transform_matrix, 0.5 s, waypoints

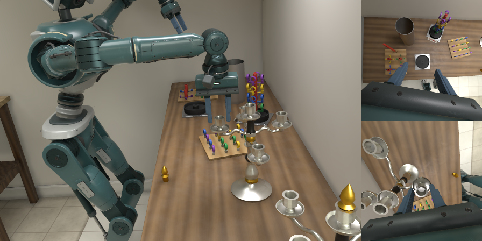R 552 -415 1051, 1 0 -100, -100 4 -1, 39. L 437 262 1186, 41 -10 -91, -25 -97 0, 68. Base. Camera 517 -1272 1439, -8 91 -41, 99 4 -10
right matrix: -0.041 -0.999 0.011 0.552 -0.999 0.041 0.001 -0.415 -0.002 -0.011 -1.000 1.051; gripper: 0.039
left matrix: 0.879 -0.248 0.407 0.437 -0.226 -0.969 -0.102 0.262 0.420 -0.002 -0.908 1.186; gripper: 0.068
base: 0.000 0.000 0.000

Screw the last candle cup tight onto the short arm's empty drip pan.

right matrix: 0.864 -0.504 0.005 0.552 -0.504 -0.864 0.004 -0.416 0.002 -0.006 -1.000 1.052
